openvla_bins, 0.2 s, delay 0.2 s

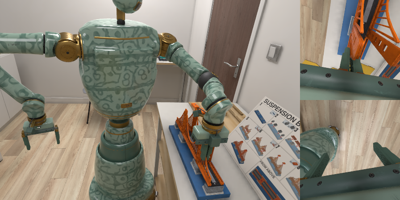R -492 202 862, -5 90 44, -91 13 -38, 110. L 199 203 675, -5 90 43, 99 -2 16, 4. Base. Camera 1376, 5 -90 -44

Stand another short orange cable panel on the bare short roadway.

128 128 128 128 128 128 255 128 130 129 128 128 128 12 128 128 128
